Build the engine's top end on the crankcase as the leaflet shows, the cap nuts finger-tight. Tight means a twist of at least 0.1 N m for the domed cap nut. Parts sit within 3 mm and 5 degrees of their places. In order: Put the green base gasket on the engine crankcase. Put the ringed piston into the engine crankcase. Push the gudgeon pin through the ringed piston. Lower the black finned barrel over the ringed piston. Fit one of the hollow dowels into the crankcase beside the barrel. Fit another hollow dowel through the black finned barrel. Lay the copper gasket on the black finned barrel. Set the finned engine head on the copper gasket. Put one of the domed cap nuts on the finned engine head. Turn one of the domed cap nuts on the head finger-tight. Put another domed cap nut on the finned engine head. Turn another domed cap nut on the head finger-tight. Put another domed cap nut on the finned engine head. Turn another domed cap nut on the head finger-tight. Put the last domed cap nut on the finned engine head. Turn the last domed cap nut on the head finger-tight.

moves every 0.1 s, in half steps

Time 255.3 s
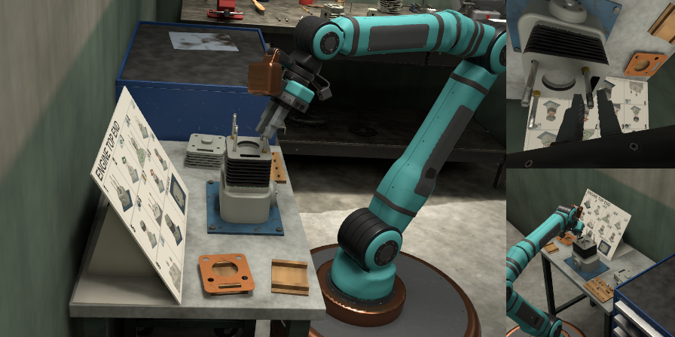C527 R516627547458587473554500416018

R472458434510480503500
R456494398511468509500
R453520379511456517523
R454540370509446523500
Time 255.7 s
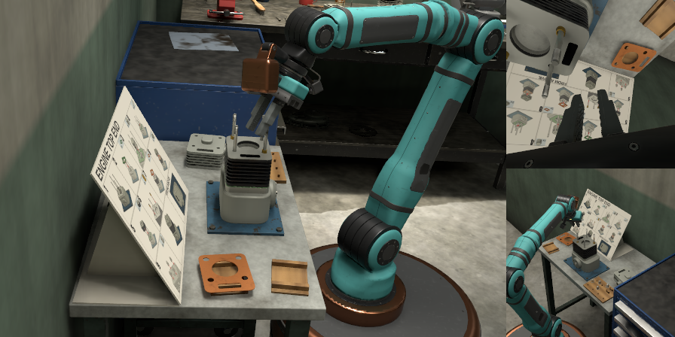C527 R510623531458586472568509427030

R458552370512440527534
R463564376514438527500
R469574382520436525525
R476584391527438514500
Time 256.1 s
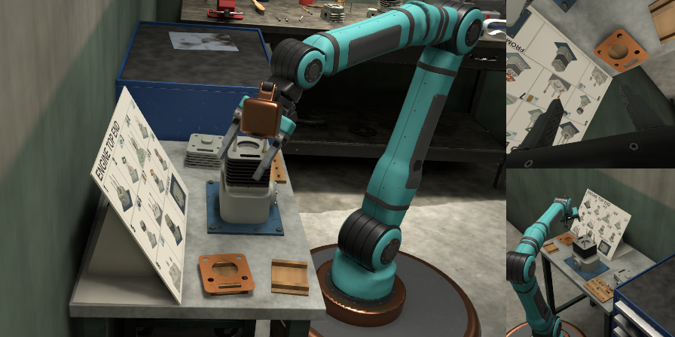C527 R502634509457583464587527458085

R482590403534440504525
R489594422543448485500
R499592442552456469500
R504590462556464459500
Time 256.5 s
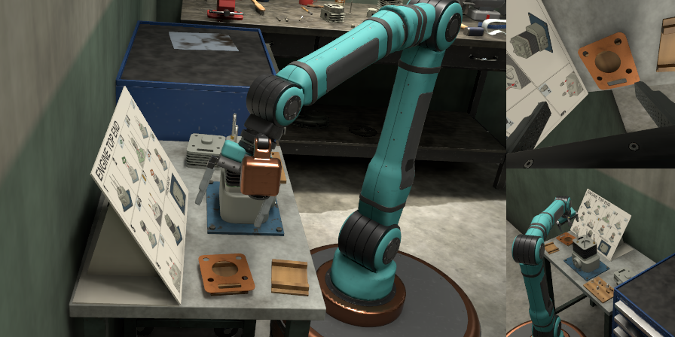C527 R500651493473593474596527497110

R506586474552470457500
R507576488540476464500
R508562496527484474500
R506538502
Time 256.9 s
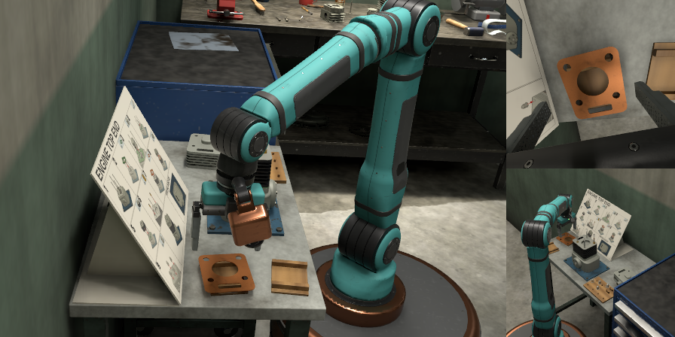C527 R501666489498600498598503518110

R504516502504498494500
R502502502500500498500
R500496502
hold
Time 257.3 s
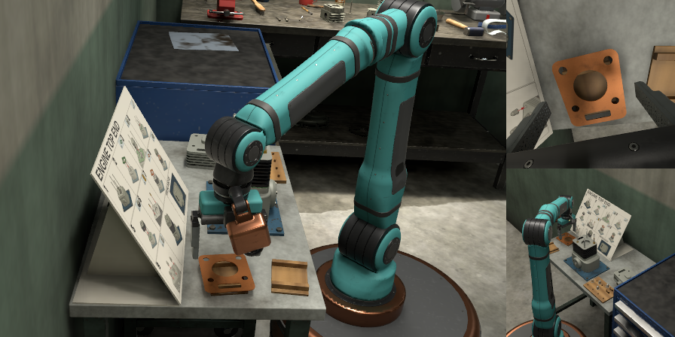C527 R501668489500600500598500519110

hold
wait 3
R502496504
hold
hold
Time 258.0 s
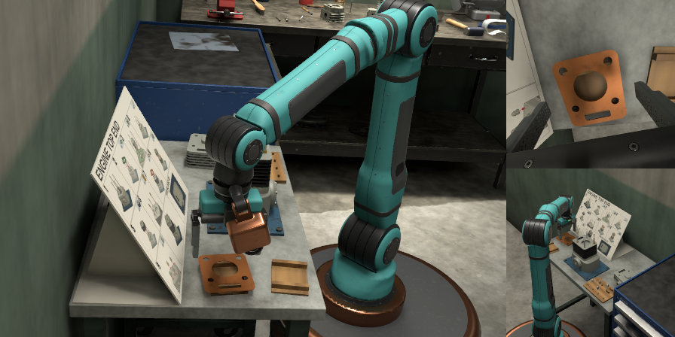C527 R501668490500600500598500519110

hold
R502514502
R502528502
R500540502500498500500
R500538502
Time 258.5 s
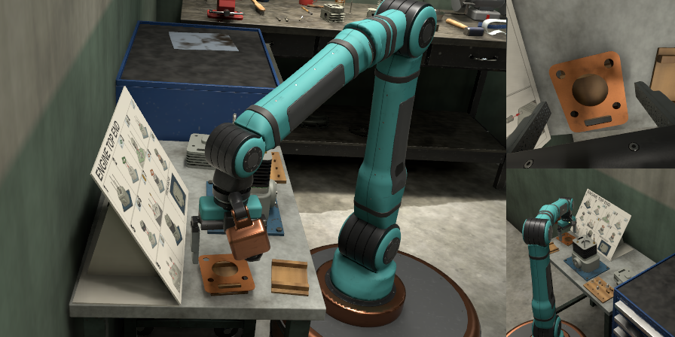C527 R501672489500600500598500519110

R500532502
R502524502
R502512502
hold
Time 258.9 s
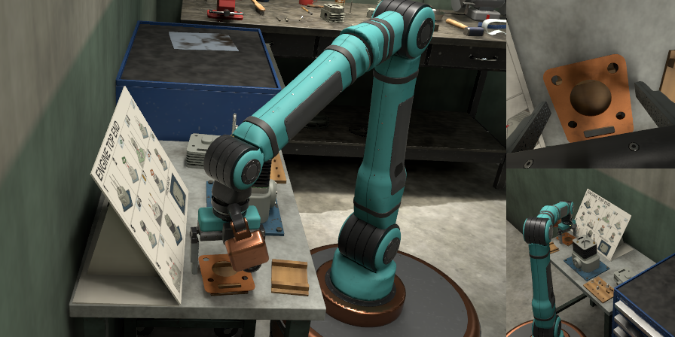C527 R501678490500600500598500520110

hold
hold
R500498502500500500497
R500498502500500500497
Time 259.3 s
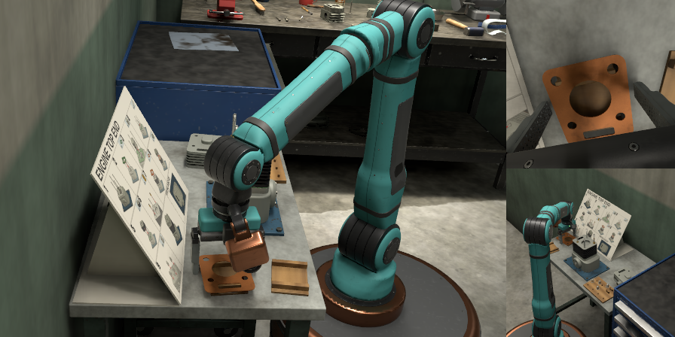C527 R501678490500600500598500520107

R500498502500500500497
hold
R502496502500500500497
hold
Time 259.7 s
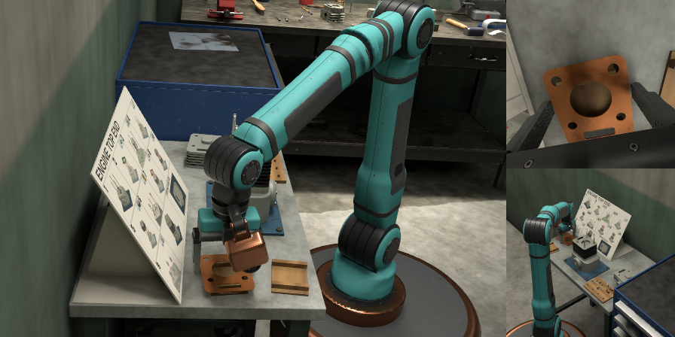C527 R501678490500600500598500520101

R502496502500500500497
hold
R502498502500500500497
hold
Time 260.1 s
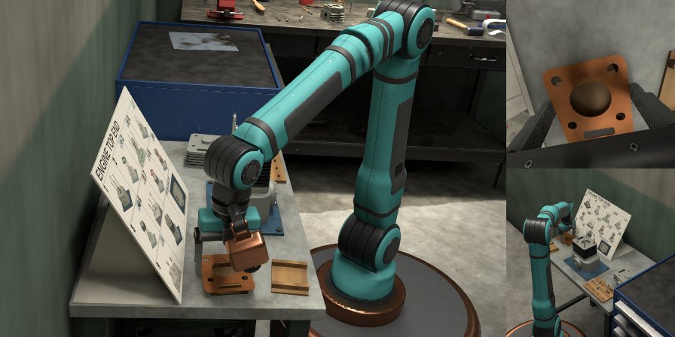C527 R501678490500600500598500520096

R502498502500500500497
hold
R500484502500500500497
R502460502500500500497
R505424510500502502497
R509392521498502502497
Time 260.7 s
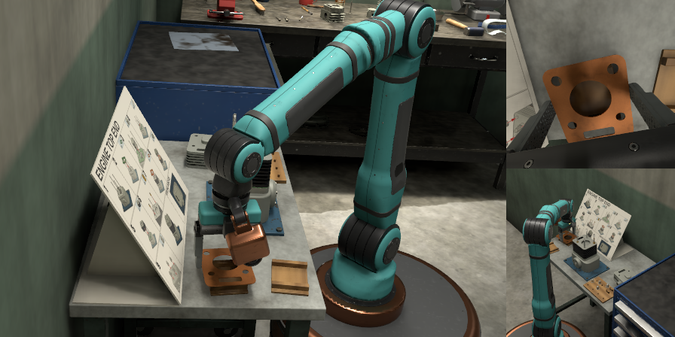C527 R501672490500600500598500520096

R512372539500504500497
R517366555500504500497
R520372569500504500497
R523380581500504500497
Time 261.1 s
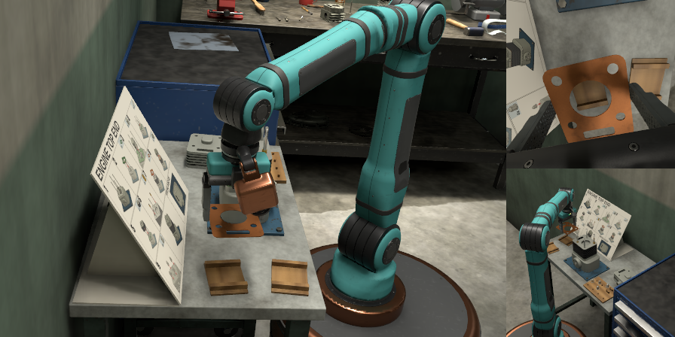C527 R504649498500600500598500517096

R521388591500506500497
R522396599500506500497
R520406609500506500497
R519414617502506500497
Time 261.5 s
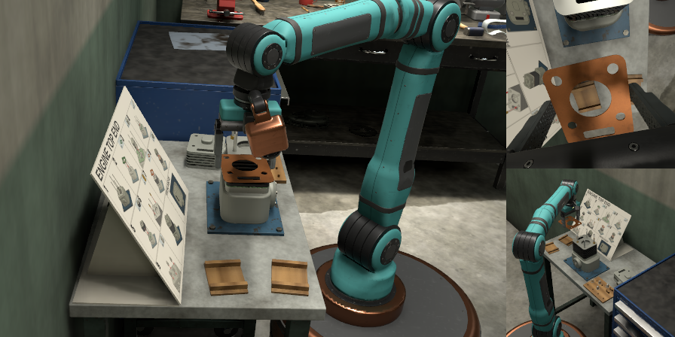C527 R507630516500600499599500514096

R515428625502508500497
R514440631502508500497
R510460636500506500497
R506484636502506500497
